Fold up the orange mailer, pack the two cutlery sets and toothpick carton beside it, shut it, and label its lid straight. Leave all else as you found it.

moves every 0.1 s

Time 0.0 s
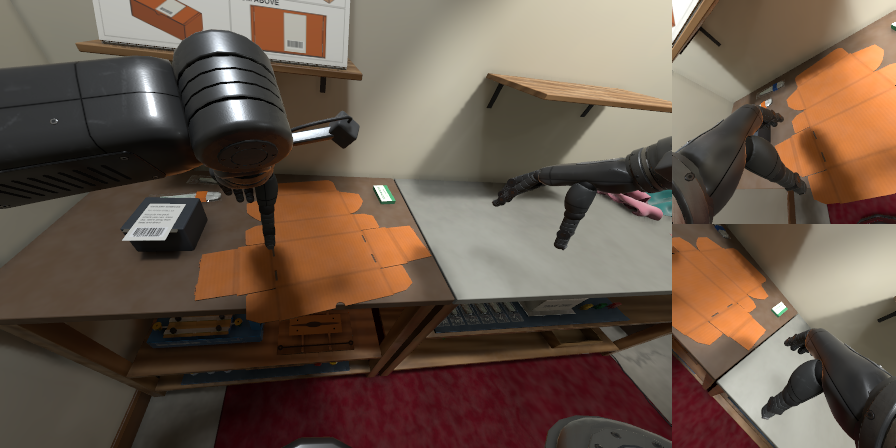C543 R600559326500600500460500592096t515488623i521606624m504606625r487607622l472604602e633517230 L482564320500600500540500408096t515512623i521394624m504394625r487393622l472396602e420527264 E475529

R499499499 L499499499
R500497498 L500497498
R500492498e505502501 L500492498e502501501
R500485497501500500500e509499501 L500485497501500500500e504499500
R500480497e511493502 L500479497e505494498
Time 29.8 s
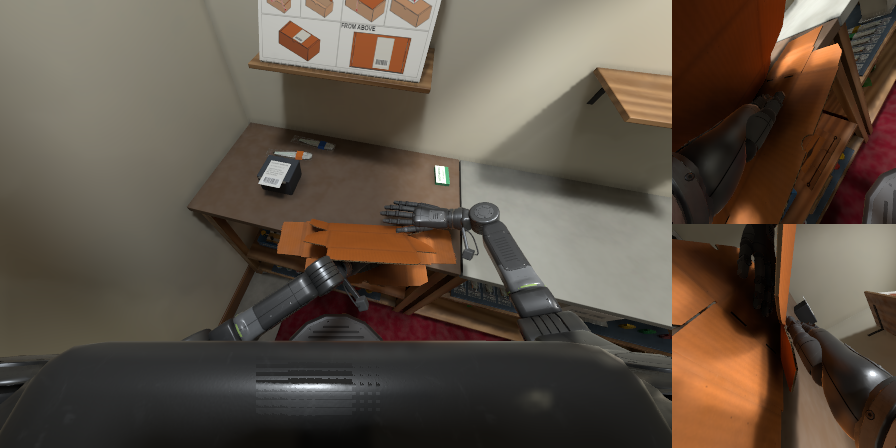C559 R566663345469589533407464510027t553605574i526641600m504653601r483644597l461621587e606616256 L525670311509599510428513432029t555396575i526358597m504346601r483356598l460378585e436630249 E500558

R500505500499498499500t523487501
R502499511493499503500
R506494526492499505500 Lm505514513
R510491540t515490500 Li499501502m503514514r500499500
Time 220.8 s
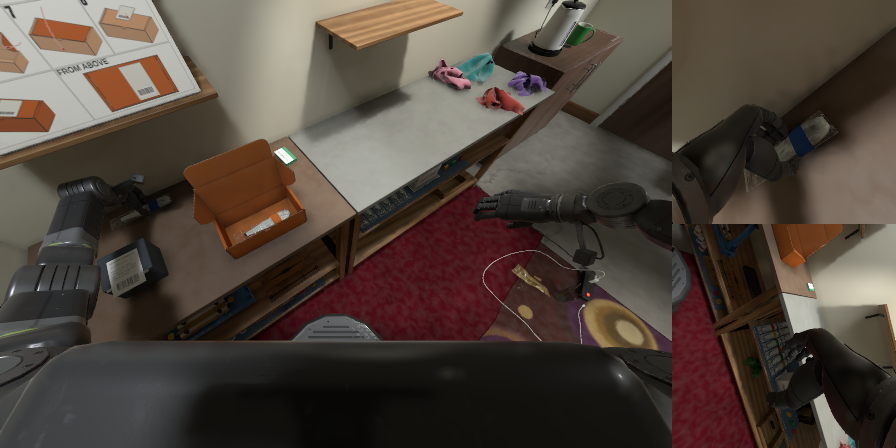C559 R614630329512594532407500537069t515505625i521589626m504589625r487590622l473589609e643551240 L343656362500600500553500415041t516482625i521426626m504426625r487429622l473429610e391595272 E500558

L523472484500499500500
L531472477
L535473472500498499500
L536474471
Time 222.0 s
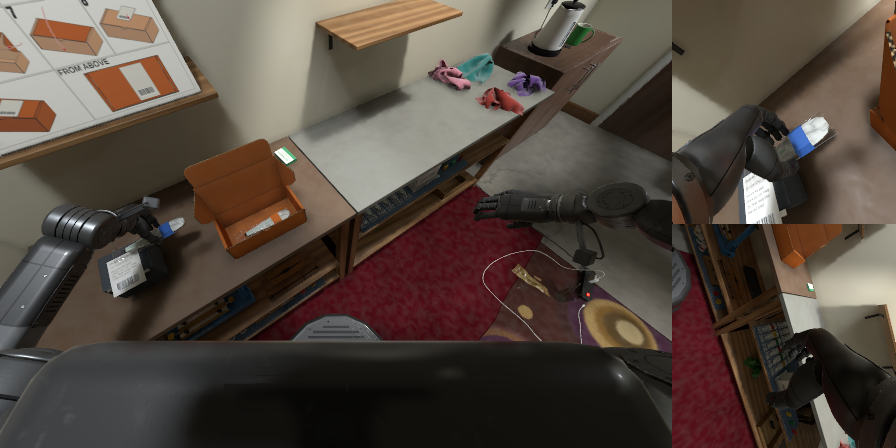C559 R614630330512594532407500537069t515505625i521589626m504589625r487590622l473589609e643551240 L383636323500600500555500416041t515482625i521426626m504426625r487429621l473431610e382594225 E500558

L527498470
L514499485499499500500
hold
L499501501
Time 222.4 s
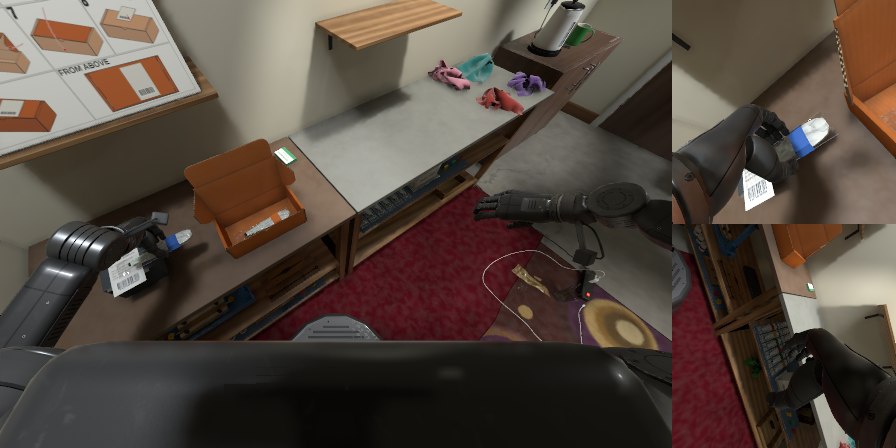C559 R613630330512594532407500537069t515505625i521589626m504589625r487590622l473589609e643551241 L390635315500600500556500417041t515482625i521426626m504426625r488429621l473431610e384596219 E500558

hold
hold
L500500501
L500500502500501500500 B500500501
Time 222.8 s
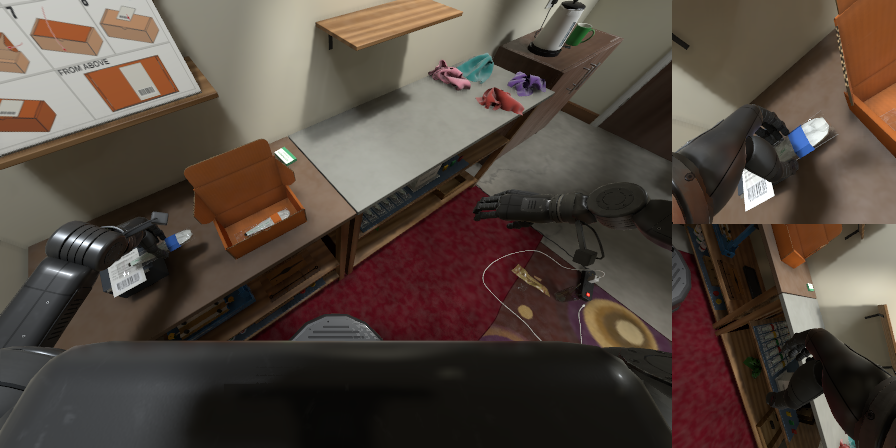C559 R614630330512594532407500537069t515505625i521589626m504589625r487590622l473589609e643551240 L390635315500600500555500417041t515482625i521426626m504426625r488429621l473431610e384596219 E500558

L500500503 B500499502
L501500504 B500499503
L502500504500501500500 B500499504
L502500505 B500499505
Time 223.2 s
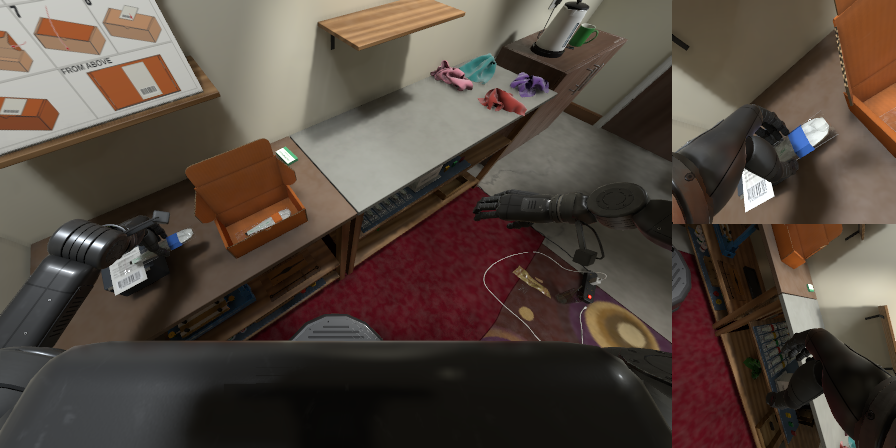C559 R614630330512594532407500537069t515505625i521589626m504589625r487590622l473589609e643551240 L391635316500600500554500416041t515482625i521426626m504426625r488429621l473431610e384596220 E500558

L501500506500501500500 B500499506
L502500506500501500500 B500498506
L502500507500502500500 B500498507
L503500508500502500500 B500498508
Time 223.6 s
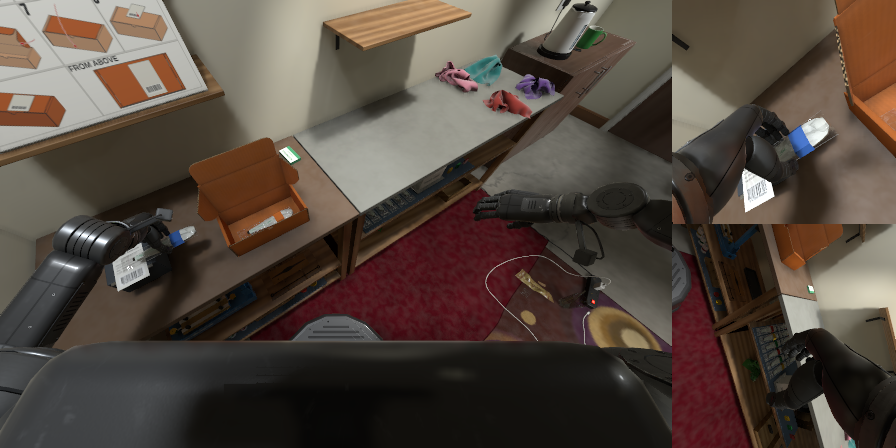C559 R614630330512594532407500537069t515505625i521589626m504589625r487590622l473589609e643551240 L391635319499600500552500415041t515482625i521426626m504426625r488429621l473431610e383596222 E500558

L503500508500502500500 B500498509
L504500509500502499500 B501498510
L504500509500502499500t501487498r499500500 B501498511
L504499511500502500500 B500497512
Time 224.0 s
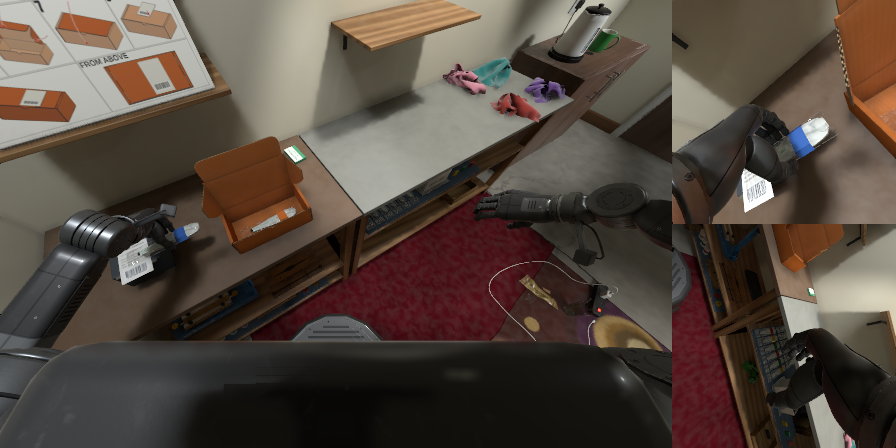C559 R614630329512594532407500537069t515505625i521589626m504589625r487590622l473589609e643551239 L393636322500600500550500413041t515482625i521426626m504426625r487428622l473431610e383596226 E500558

L504499511500503500500e496497511 B500497512
L505499511500503500500e496497511 B500497513
L505500511500503500500 B500496514
L506500512500503500500 B500496514
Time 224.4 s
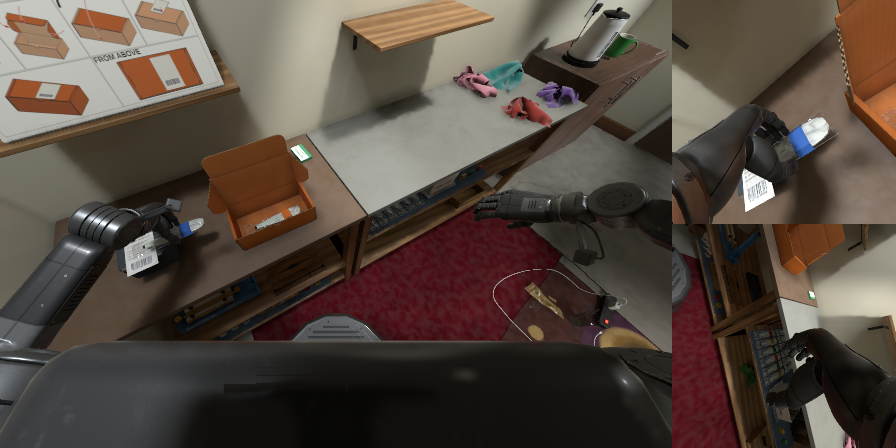C559 R614630330512594532407500537069t515505625i521589626m504589625r487590622l473589609e643551239 L395635327500600500546500411041t515482625i521426626m504426625r487428622l473431610e382595230 E500558

L507500513500503500500 B500496515
L507500513500503500500 B501496516
L507500513500504500500 B501496517
L508499514500504500500 B500496517
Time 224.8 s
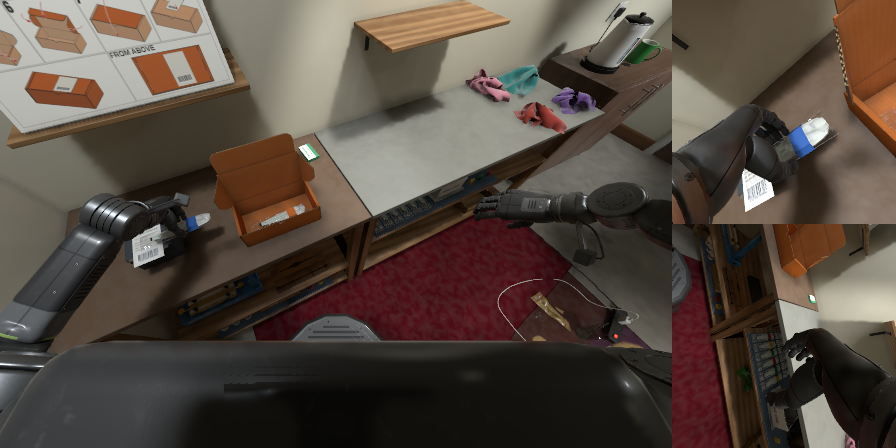C559 R614630329512594532407500537069t515505625i521589626m504589625r487590622l473589609e643551239 L398635332500600500542500409041t515482625i521426626m504426625r487428622l473431610e382596236 E500558

L508500515500504500500 B500496518
L508500514501504499500 B500496518
L509500515501504499500 B500496519
L510499515500504500500 B501495520
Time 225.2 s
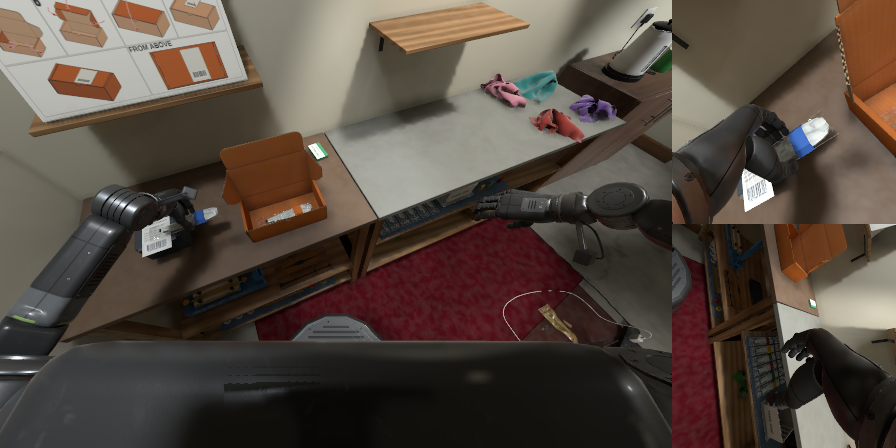C559 R614630330512594532407500537069t515505625i521589626m504589625r487590622l473589609e643551239 L402635338500600500537500407041t515482625i521426626m504426625r487428622l473431610e383598241 E500558

L510499516500504500500 B501495520
L511500516500504500500 B500495521
L511500516500504500500e504502516 B500495521
L511500515500505500500 B501495522
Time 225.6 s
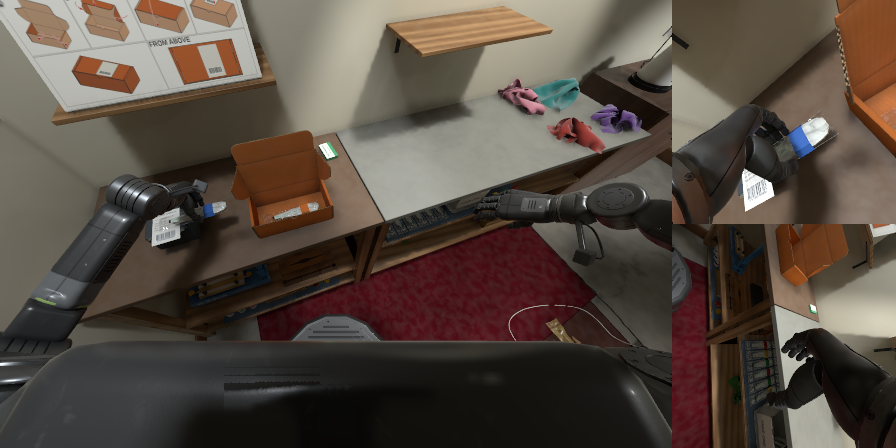C559 R613630330512594532407500537069t515505625i521589626m504589625r487590622l473589609e643551239 L407636344500600500531500405041t515482625i521426626m504426625r487428622l473431610e385600248 E500558

L511500516500505500500 B501495522
L512500516500505500500 B500494523
L513499516501504500500 B500494522
L514499515501505500500 B501494523
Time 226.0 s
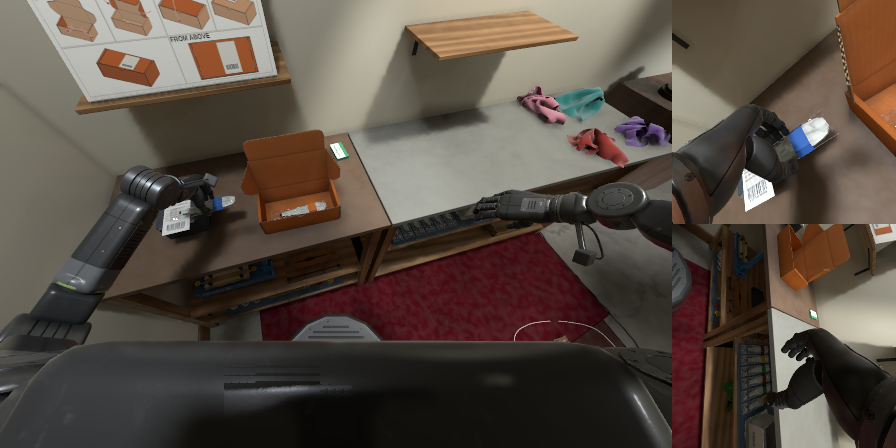C559 R613630329512594532407500537069t515505625i521589626m504589625r487590622l473589609e643551239 L412636350500600500524500403041t515482625i521426626m504426625r487428622l473431610e388601255 E500558

L514499516500505500500 B501494523
L514500517500505500500 B500494524
L515500516500505500500 B500495524
L515499515500505500500 B501495525
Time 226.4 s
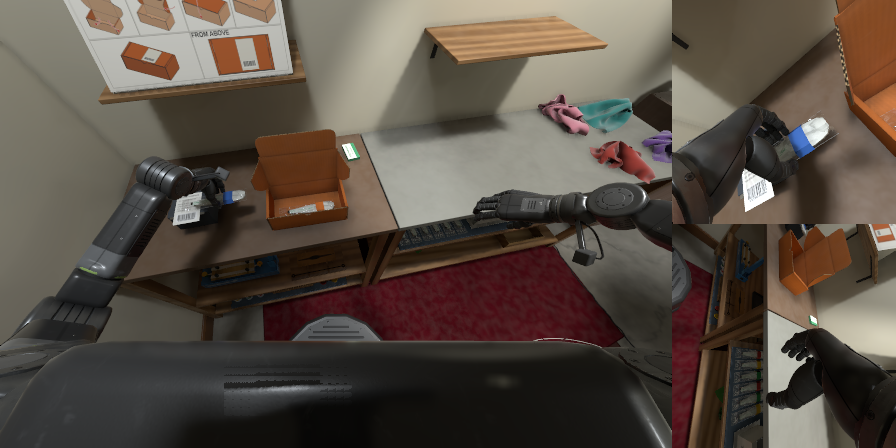C559 R613630329512594532407500537069t515505625i521589626m504589625r487590622l473589609e642551239 L418636357500600500517500401041t515482625i521426626m504426625r487428622l473431610e392603262 E500558

L515499515500505499500 B501494525
L515500515500505499500 B500494525
L516500515501505500500 B500494525
L517499514501505500500 B501494525
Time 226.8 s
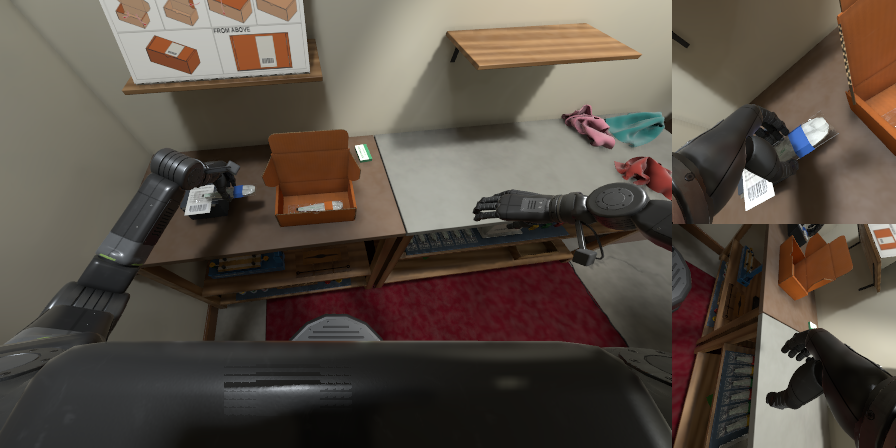C559 R613630329512594532407500537069t515505625i521589626m504589625r487590622l473589609e643551239 L425636363500600500510500400041t515482625i521426626m504426625r487428622l473431610e396604268 E500558

L517499514500505500500 B501494525
L517500514500506500500 B500494525
L517500514500506500500 B500494525
L518499513500505500500 B501494525
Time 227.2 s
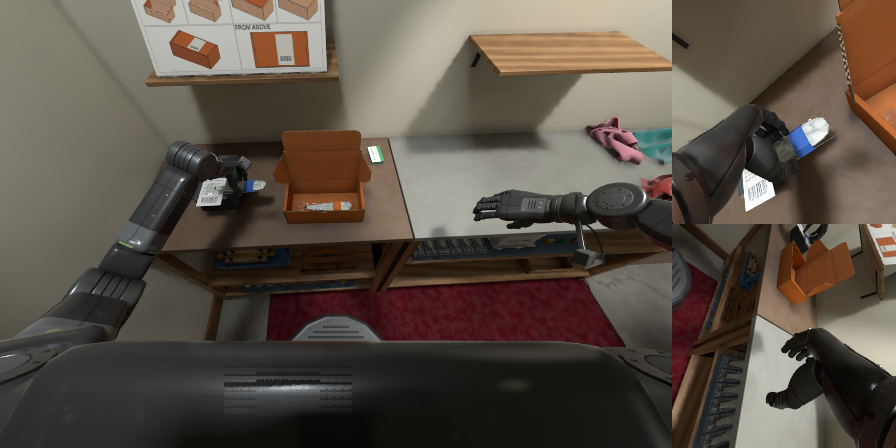C559 R613630329512594532407500537069t515505625i521589626m504589625r487590622l473589609e642551239 L432636369500600500502500400041t515482625i521426626m504426625r487428622l473431610e401605275 E500558

L518499512500505500500 B501494525
L518500512500505500500 B500494525
L518499512501505500500 B500494525
L518499511501505500500 B501494525
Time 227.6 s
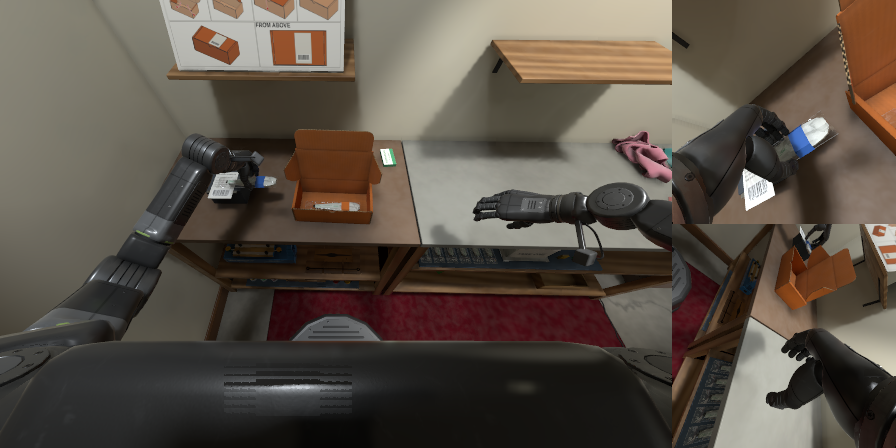C559 R613630329512594532407500537069t515505625i521589626m504589625r487590622l473589609e642551238 L440636374499600500495500400041t515482625i521426626m504426625r487428622l473431610e406605280 E500558

L518499511500505499500 B501494525
L518500511500505499500 B500494524
L518499510500505500500 B500494524
L518499509500505500500 B501494524
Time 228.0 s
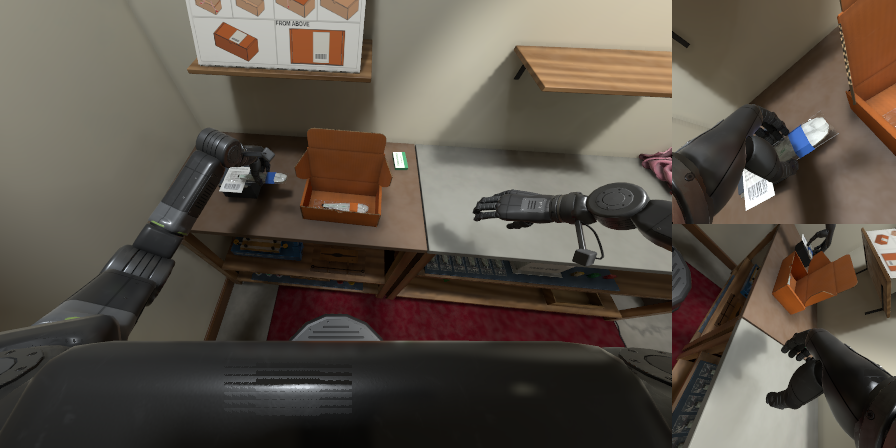C559 R613630329512594532407500537069t515505625i521589626m504589625r487590622l473589609e642551238 L448635378500600500487500401041t515482625i521426626m504426625r487428622l473431610e411605285 E500558

L518499509500505500500 B501494524
L518500509501505500500 B500494523
L518499508501505500500 B500494523
L518499507500505500500 B501495523
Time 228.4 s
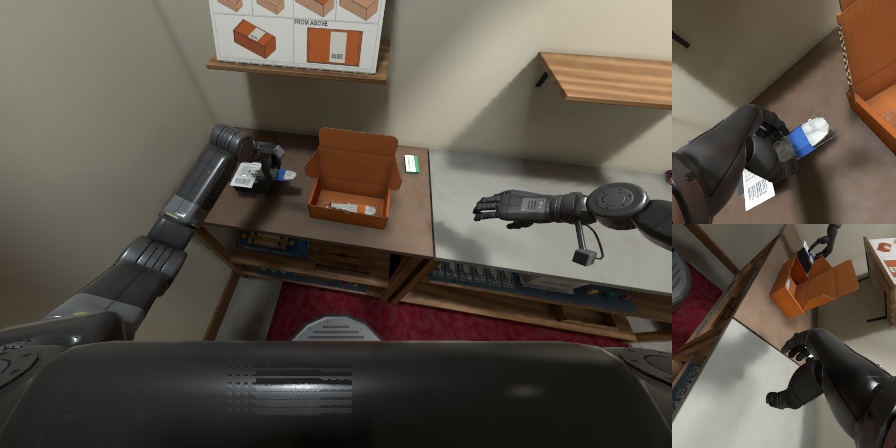C559 R613630329512594532407500537069t515505625i521589626m504589625r487590622l473589609e642551239 L456636381500600500480500402041t515482625i521426626m504426625r487428622l473431610e416604290 E500558

L518499507500505500500 B501495523
L517500507500504499500 B500495522
L517499506500504499500 B500494521
L517498505500505500500 B501495521
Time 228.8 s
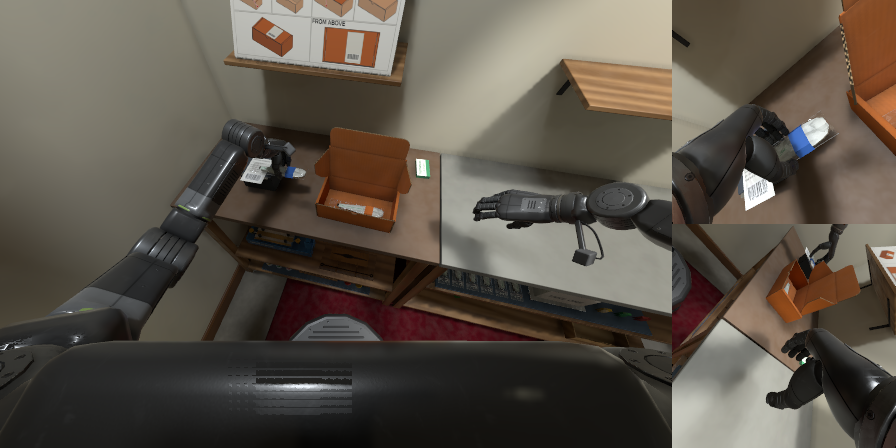C559 R613630329512594532407500537069t515505625i521589626m504589625r487590622l473589609e642551239 L464636384500600500474500403041t515482625i521426626m504426625r487428622l473431610e421603293 E500558

L517499505500505500500 B501495521
L516500506501504500500 B500495520
L515500505501504500500 B500495519
L515499503500504500500 B500496519
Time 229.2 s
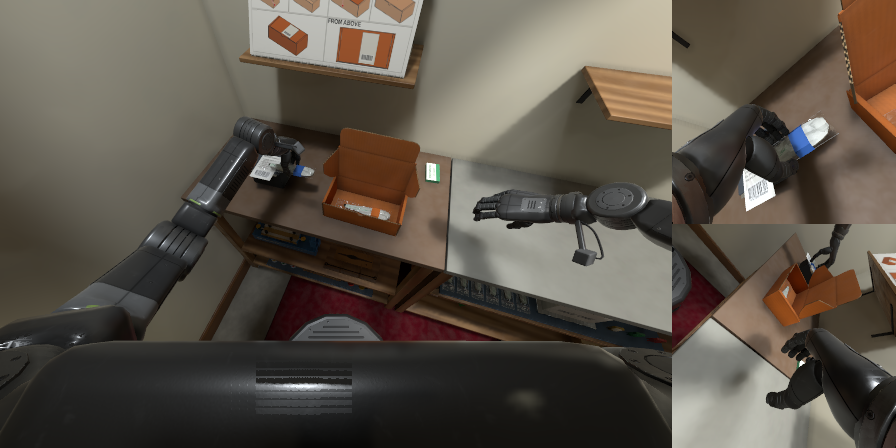C559 R613630329512594532407500537069t515505625i521589626m504589625r487590622l473589609e642551239 L471636387500600500468500405041t515482625i521426626m504426625r487428622l473431610e425602296 E500558

L515498503500504500500 B500496518
L514499503500504500500 B500496518
L514499503500503500500 B501496517
L513499503500503500500 B501496516
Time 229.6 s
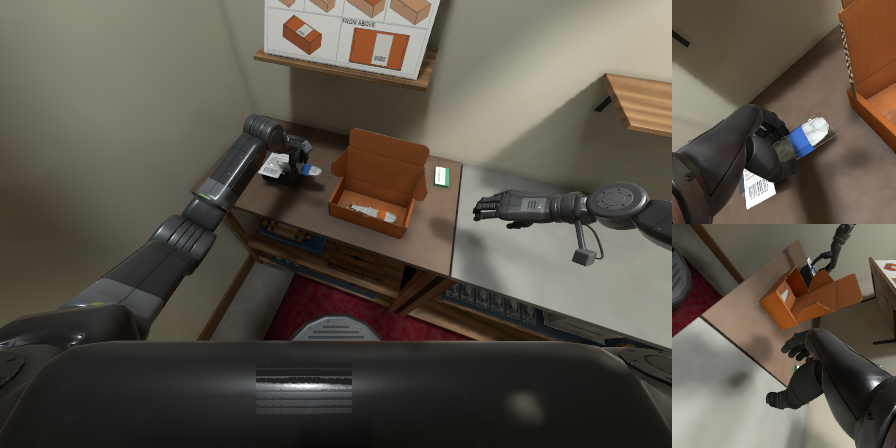C559 R613630329512594532407500537069t515505625i521589626m504589625r487590622l473589609e642551239 L477636388499600500463500407041t515482625i521426626m504426625r487428622l473431610e430601299 E500558

L513499503500503500500 B500496516
L512499502500503499500 B500496515
L512499501501503499500 B500496514
L511499501501503500500 B500497513
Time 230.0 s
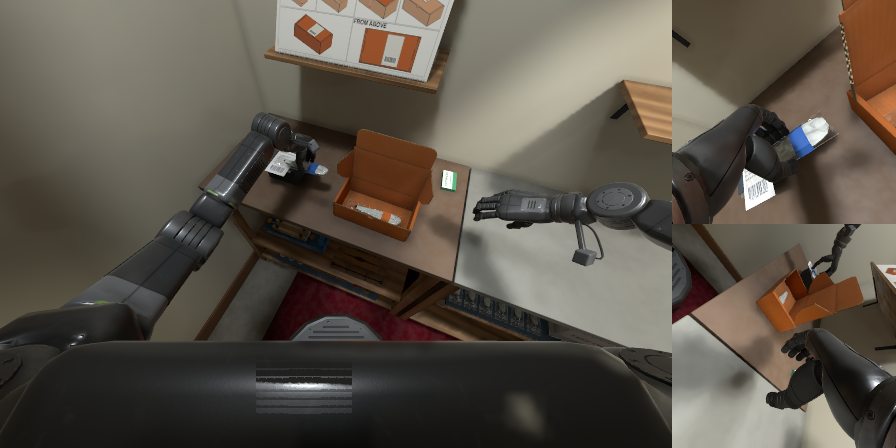C559 R613630329512594532407500537069t515505625i521589626m504589625r487590622l473589609e642551239 L482636389500600500459500409041t515482625i521426626m504426625r487428622l473431610e433600301 E500558

L510499501500503500500 B500497513
L509498501500502500500 B501497512
L509499501500502500500 B501497511
L509499501500502500500 B500498510
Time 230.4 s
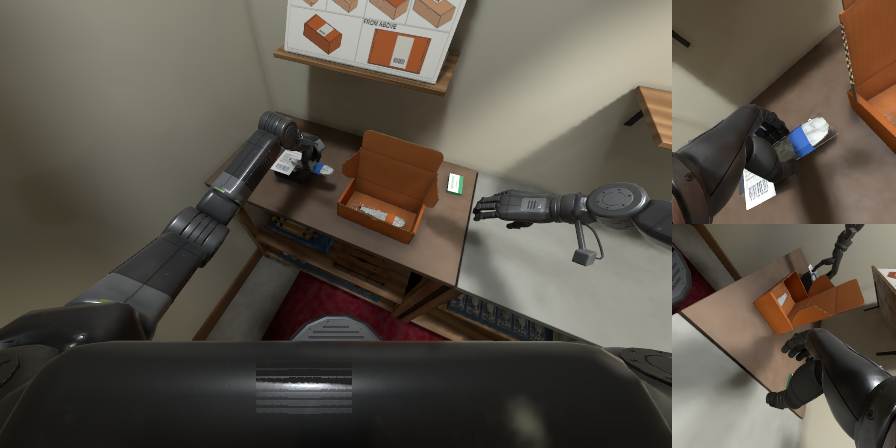C559 R613630329512594532407500537069t515505625i521589626m504589625r487590622l473589609e642551239 L486636390500600500456500410041t515482625i521426626m504426625r487428622l473431610e436599302 E500558

L507499500500502500500 B500498510
L507498500500502500500 B500498509
L506499500500502500500t502487498i499508499r501501500 B500498508
L506499500 B500498507
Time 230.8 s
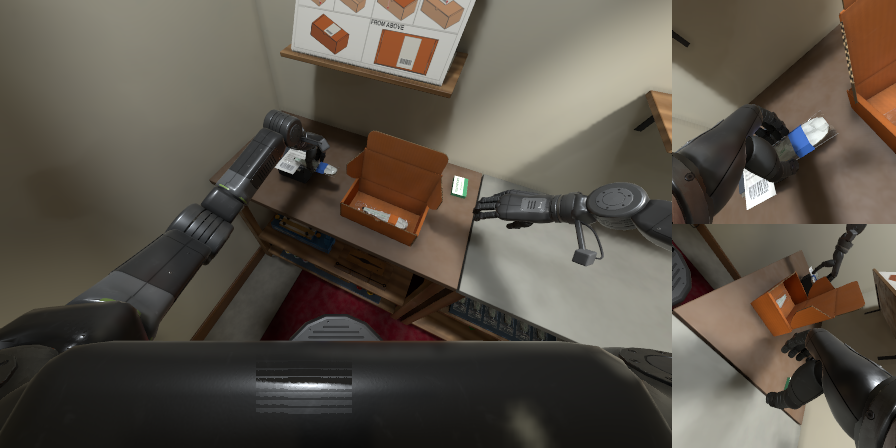C559 R613630329512594532407500537069t515505625i521589626m504589625r487590622l473589609e642551239 L490636390499600500453499412041t515482625i521426626m504426625r488429622l473431610e438598303 E500558

L504499500500501500500 B500498506
L504499500 B500499505
L503499499501501499500 B500499505
L502499499501501499500 B500499504
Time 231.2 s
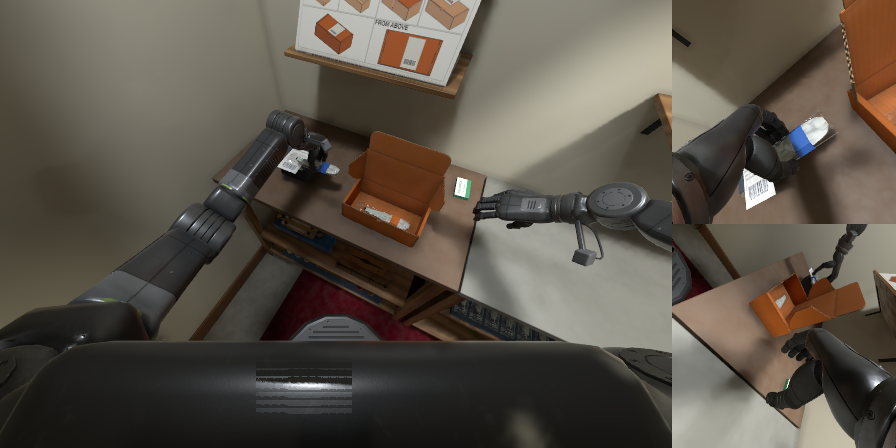C559 R613630329512594532407500537069t515505625i521589626m504589625r487590622l473589609e642551239 L491636390500600500452500412041t516482625i520426626m504426625r488429622l473431610e439598303 E500558

L501499499500501500500 B500499503
hold
L500499500
L500499500
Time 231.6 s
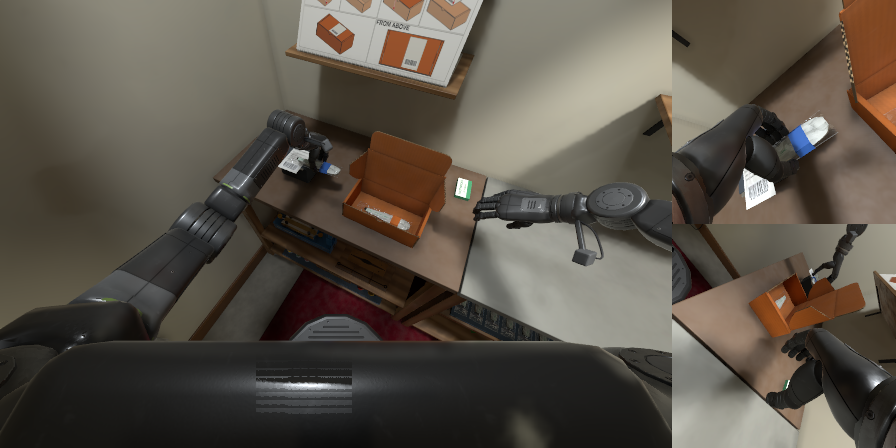C559 R613630329512594532407500537069t515505625i521589626m504589625r487590622l473589609e642551240 L492636390500600500452500412041t516482625i520426626m504426625r488429622l473431610e440597303 E500558

hold
Lt500487497m501504499
hold
hold
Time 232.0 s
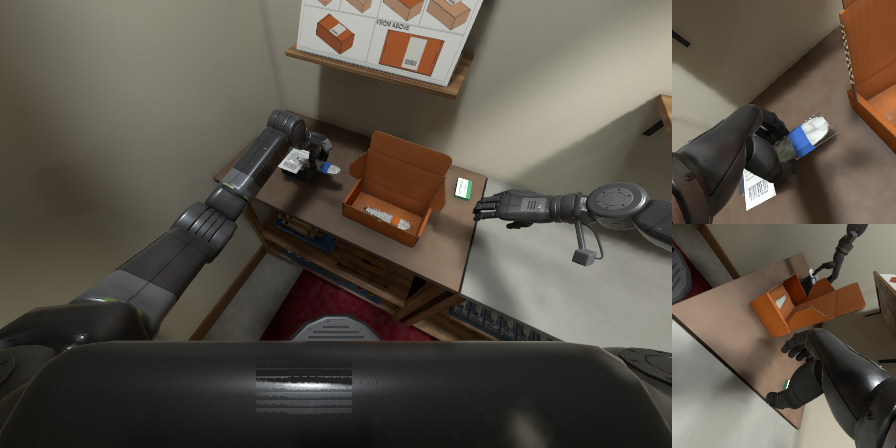C559 R613630329512594532407500537069t515505625i521589626m504589625r487590622l473589609e642551240 L492636391500600500452500412041t516482624i520426626m504426625r488429622l473431610e440597303 E500558

R501500509 L497498477500501500500
R503502519 L497497456500502499500
R503503524 L505498447
R504503525 L516498449
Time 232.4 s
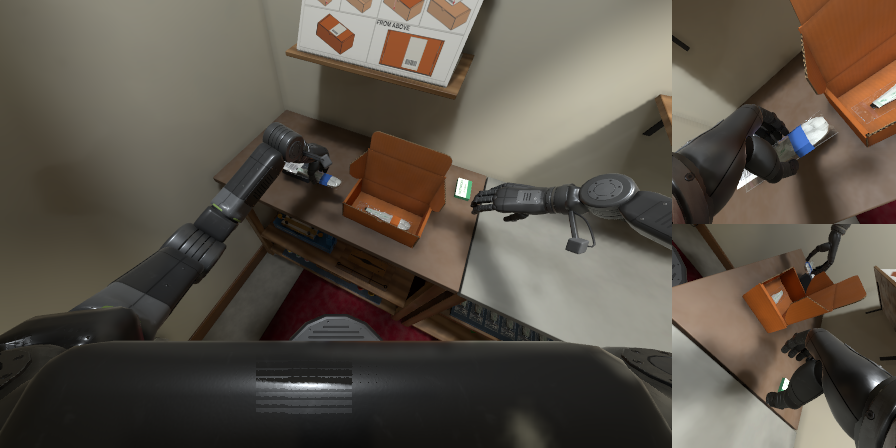C559 R615632337512594532407500536069t515505625i521589626m504589625r487590622l473589609e642557244 L494635374501600500450501413041t516482624i520426626m504426625r488429622l473431610e433605296 E500558

R504503525 L527499453t499488498
R504503524 L534500457
R504503524 L541500463
R504503524 L544499468
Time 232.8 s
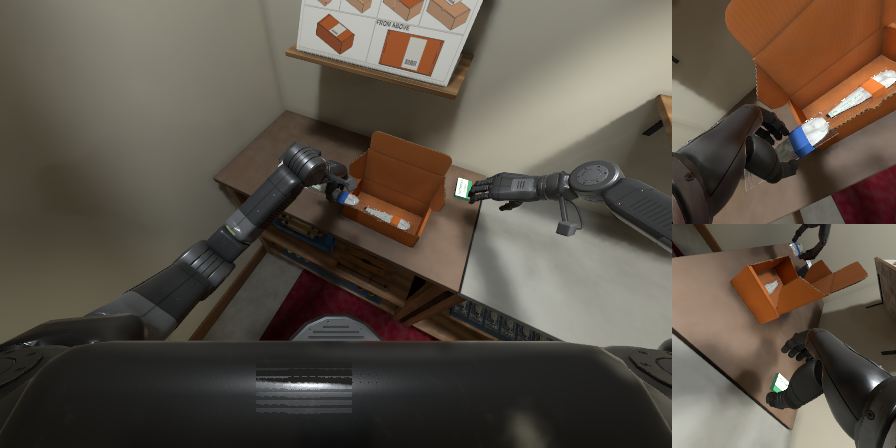C559 R617634347512594532407500536069t515505625i521589626m504589625r487590622l473589609e639565252 L508635358500600500450500413041t515482624i520426626m504426625r488429622l473431610e436612290 E500558

R503504524 L547498472
R503504524 L548499473
R502505522503501499500 L549500477
R502506519507502498500 L550501484e533493507
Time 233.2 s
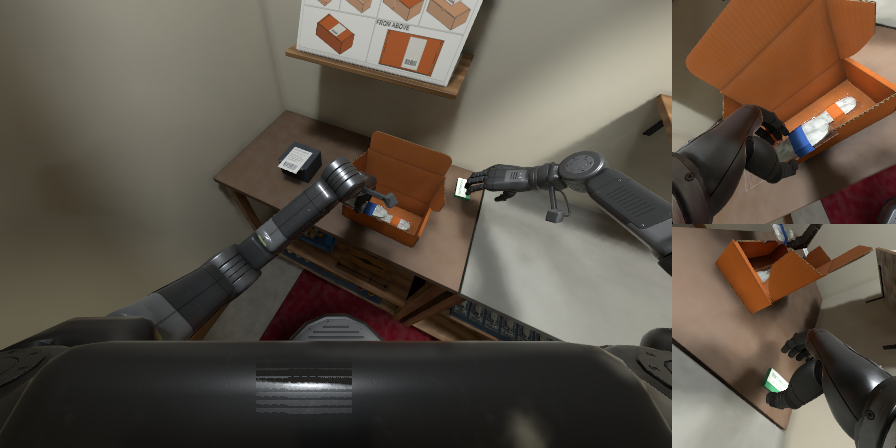C559 R618636357513593534407499537069t515505625i521589626m504589625r487590622l473589609e636572260 L528636347500600500450500413041t515482624i520426626m504426625r488429622l473431610e450614288 E500558

R501506517508503497500 L551503494500501500500e530480520
R501506517509503497500 L550506504e529472527
R500508517509503498500 L541515509e525473523
R500508517509503498500 L529524511e519478516
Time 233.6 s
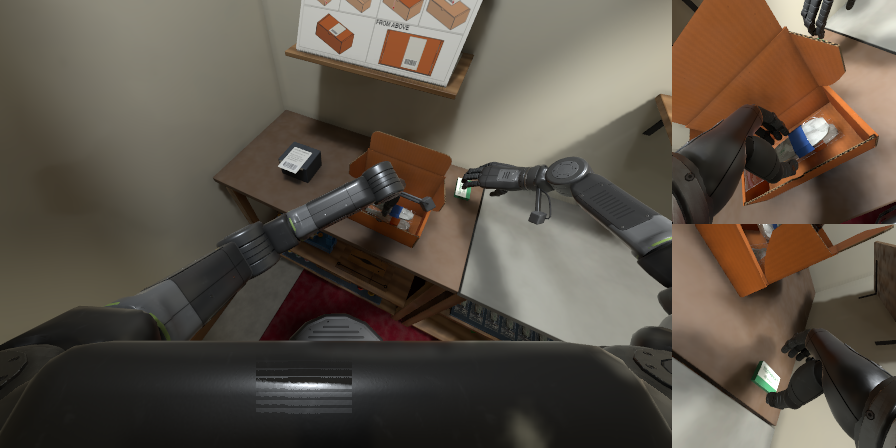C559 R619640365517588544409497541069t515505625i521589626m504589625r487590622l473589609e633576262 L547640349499600500449499414041t515482624i520426626m504426625r488429622l473431610e461605297 E500558

R499508517508503498500 L516530509e511484511
R500508517508503497500 L506532507t501488498r499500500e505489508
R500508517508503497500 L501529503e502493506
R500507516508503498500 L498523501e501495504
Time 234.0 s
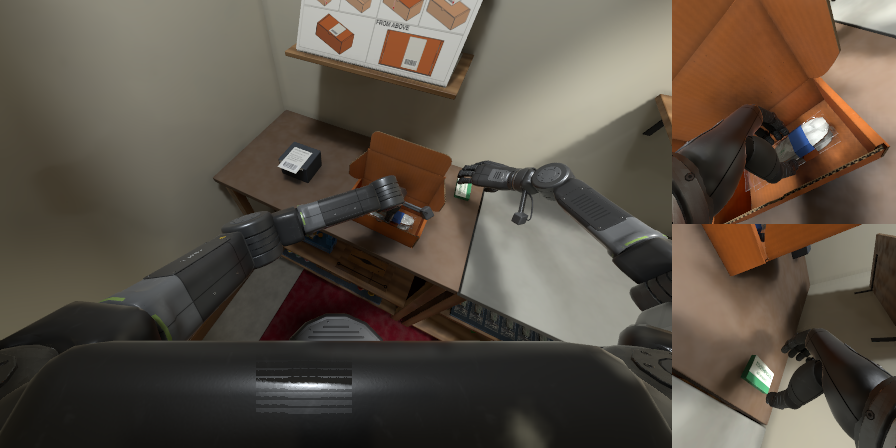C559 R620643373522582553410496544069t515505625i521589626m504589625r487590622l473589609e631581265 L551653351500600500449500414041t515482624i520426626m504426625r487429622l473431610e464599300 E500558

R500504509506502499500 L498513500e501497502
hold
R500498499
R499498499
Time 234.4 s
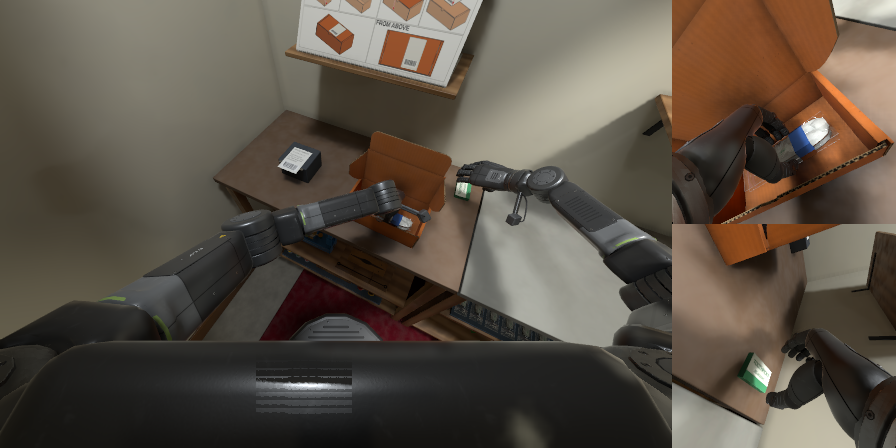C559 R620644375523580555411495545069t515505625i521589626m504589625r487590622l473589609e629583265 L550655352500600500450500414041t515482624i520426626m504426625r487429622l473431610e464599301 E500558

hold
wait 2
R498498499 L498498498
hold
hold
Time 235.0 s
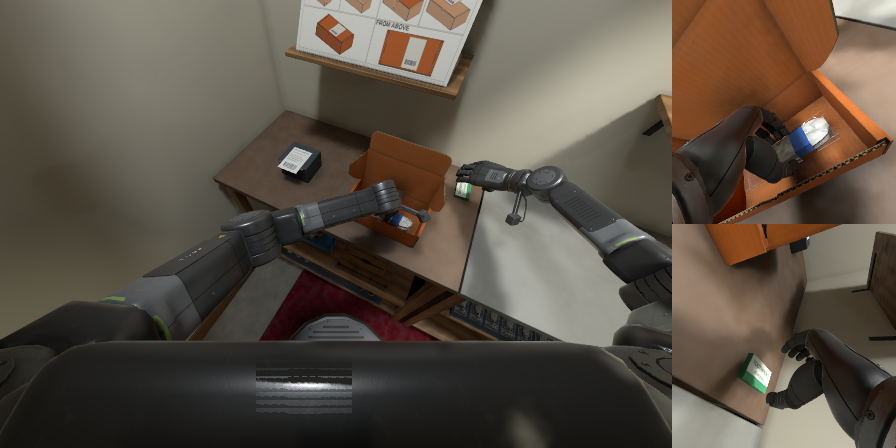C559 R620644375523580555411495545069t515505625i521589626m504589625r487590622l473589609e629583265 L550655351500600500450500414041t515482624i520426626m504426625r487429622l473431610e464599301 E500558

hold
R500504503 Lt501485498i500509498m500505499
R501510507 Lt501486498i500508498r500501500
R501513510 Lt500495500i500503500m500502500
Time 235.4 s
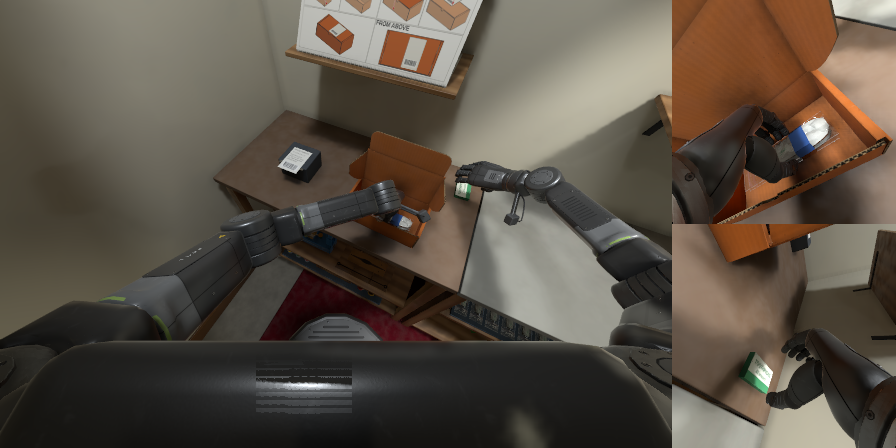C559 R620647376523580555411495545069t515505625i521589626m504589625r487590622l473589609e627585267 L550655351500600500450500414041t515482624i521426625m504426625r487429622l473431610e464599301 E500558

R502512510 Lt500501500i500499500m500499500r500499500
R502512509 Lt500501500i500499500m500498500r500498500l500498500
R502512508 L499496499t500501500i500498500m500498500r500497500l500497500
R502510506 L499480499t500502500i500498500m500498500r500497500l500497500e497487510
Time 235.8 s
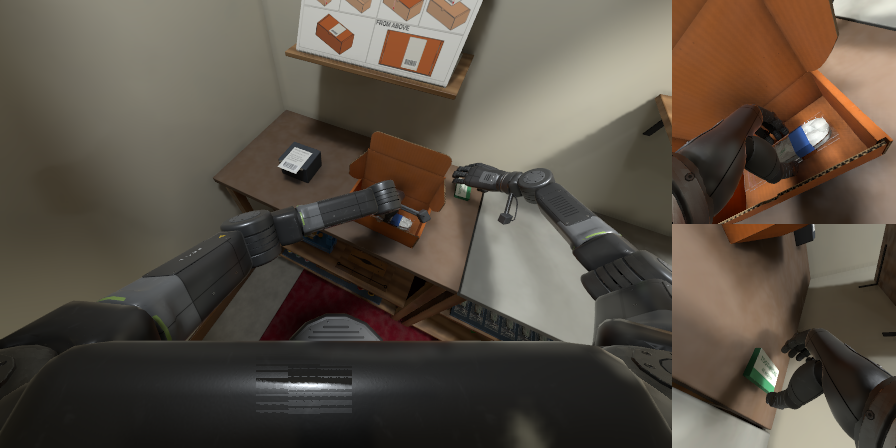C559 R622652380523580555411494545069t515505625i521589626m504589625r487590622l473589609e622589273 L550655351500600500449500414045t515484624i521424626m504424626r487427622l473429610e464599301 E500558

R501507503 L499464498t500505500i500493500m500495500r500493500l500493500e492473520
R500505502 L494456492t500505500i500493500m500494500r500491500l500488500e486466524
R500504501 L487460485m500495500l500491500e480474519
R500504501 L473469483i500499500l500493499e469486511
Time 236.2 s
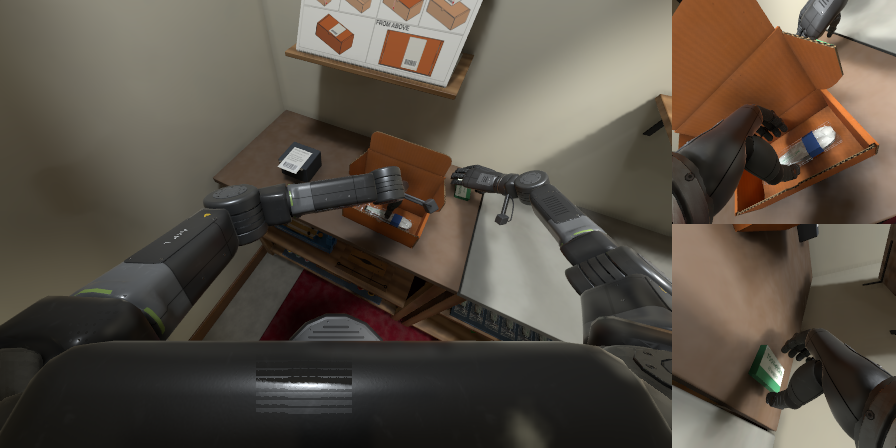C559 R622656382523580555411495545069t515505625i521589626m504589625r487590622l473589609e619591275 L548640349500600501450501414056t515489624i521417626m504418626r487418622l473418610e457588309 E500558

R499504501 L459481485e459496504
R499503501 L450489488l500498500e452499499
R499504500 L446493490500500500500t500499500i500501500m500501500r500501500l500501500e449499496
R500504500 L446495491502503500500e446498492
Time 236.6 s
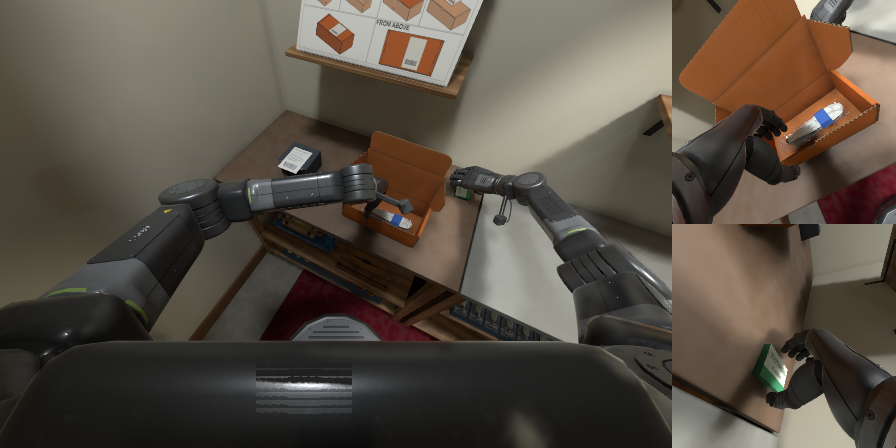C559 R623658383523580555411495545069t515505625i521589626m504589625r487590622l473589609e617592277 L530634344501600501450501414057t515489624i521417626m504417626r487417622l473415609e438587309 E500558

R501504500 L445496492505507500500t500497500i500502500m500502500r500502500l500502500e442496487
R501502500 L445497493507511500500t500496500e439494481
L444498494509513499500t501489499i500505499m500503499r500502500l500502500e438491476
L444498495510513499500t500499500i500501500m500501500e439488471
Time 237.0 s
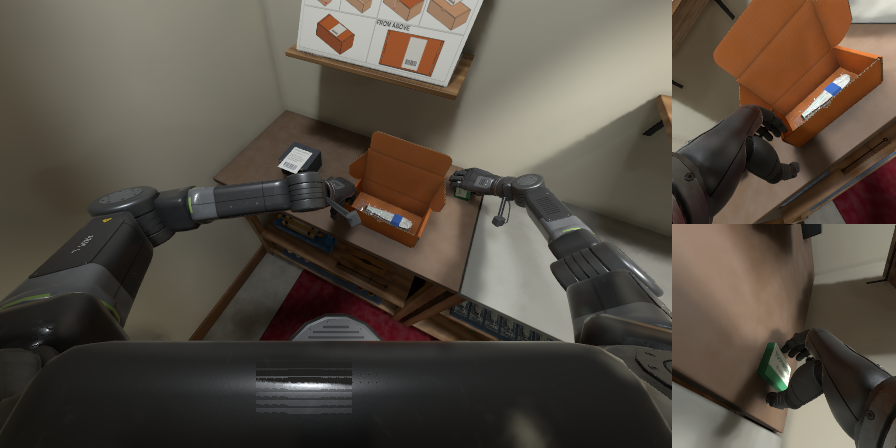C559 R623660383523580555411495545069t515505625i521589626m504589625r487590622l473589609e616593278 L508633342502599511438510422049t515484624i521420625m504420625r487419622l473417609e413584302 E500558

L445498495510513499500t500492499i500505499m500504499r500503500l500503500e443485467
L445498495509513499500t500502500i500501500m500502500e445481463
L445499494509513499500t500497500i500502500m500501500r500503500l500503500e449478461
L445498495510513499500t501491499i500505500m500502500
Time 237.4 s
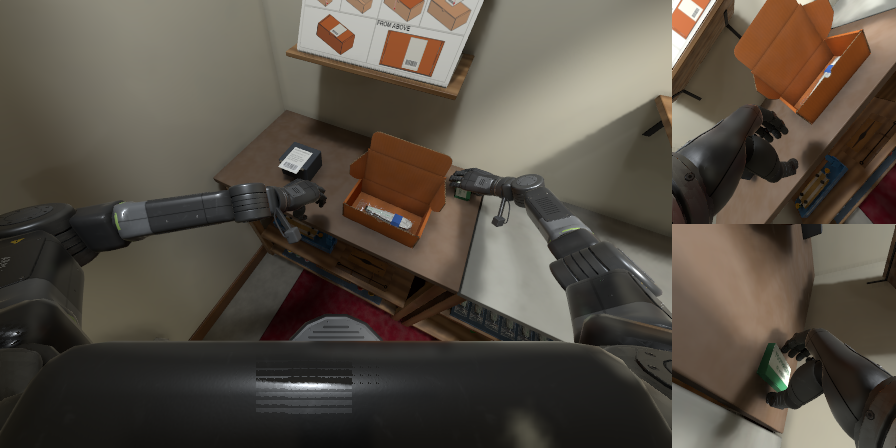C559 R623660383523580555411495545069t515505625i521589626m504589625r487590622l473589609e616593278 L486632340507597524425521437043t515481624i521423625m504422625r487422622l473420609e391577288 E500558

L445497495510513498500t500501500i501500500m500500501r500503500l500503500
L444498495509513498500t500496500i500503500m500502500
L449499495508512499500t499505501i500500501m500502500
L467498498506508499500i500501500
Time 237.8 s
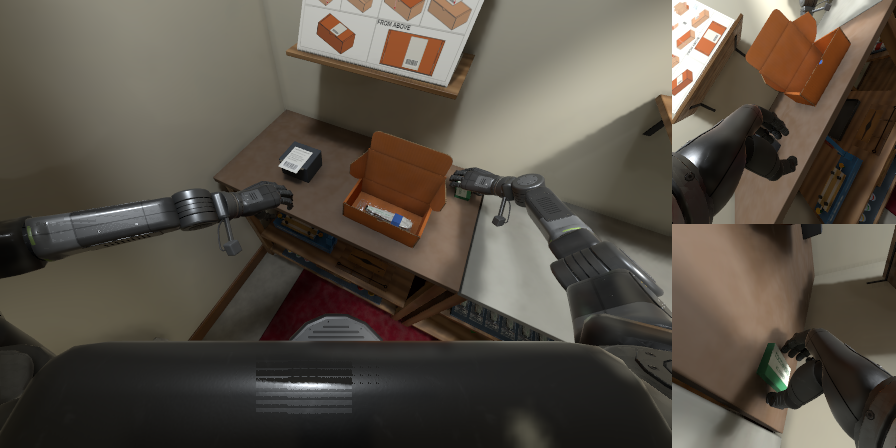C559 R624659383523580555411495545069t515505625i521589626m504589625r487590622l473589609e617593279 L464631339514593535416530455037t515477624i521426626m504424625r487425622l473423609e377564272 E500558

L488498500
hold
hold
hold
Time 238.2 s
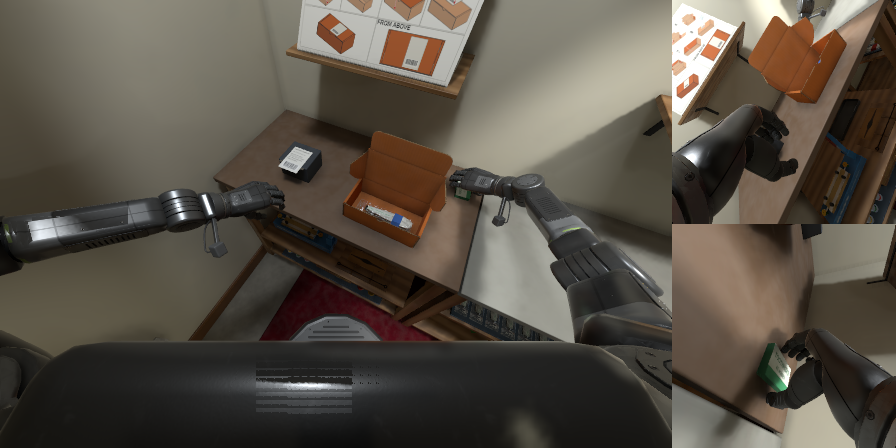C559 R623659383523580555411495545069t515505625i521589626m504589625r487590622l473589609e616593278 L461631339516592536415531458040t515481624i521426625m504425625r487425622l473423609e375562270 E500558

hold
hold
R501498500 L500499498
hold
L500499499
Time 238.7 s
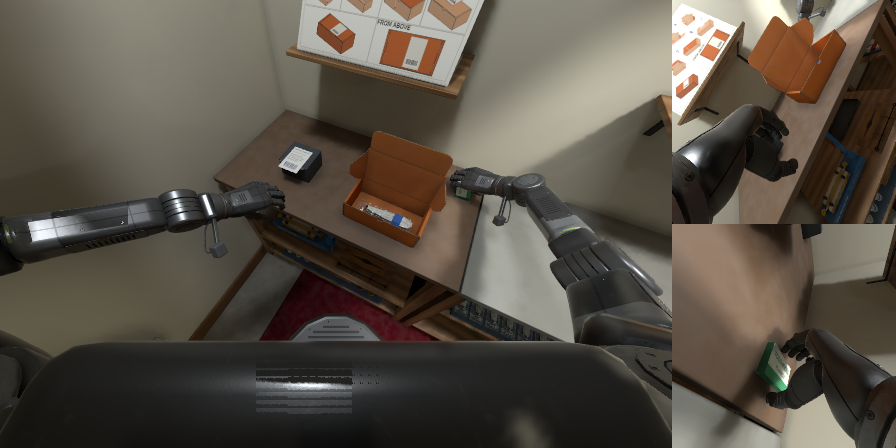C559 R624659383523580555411495545069t515505625i521589626m504589625r487590622l473589609e616593279 L461631339516592536415531458040t515481624i521426625m504425625r487425622l473423609e375562270 E500558

hold
R500499499
hold
Rt500504500i500495500m500494500r500494500l500497500
R500500499t500510500i500489500m500489500r500489500l500491500
Rt500511500i500489500m500488500r500488500l499492499
R499500499t500510500i500488500m500488500r500488500l499495498
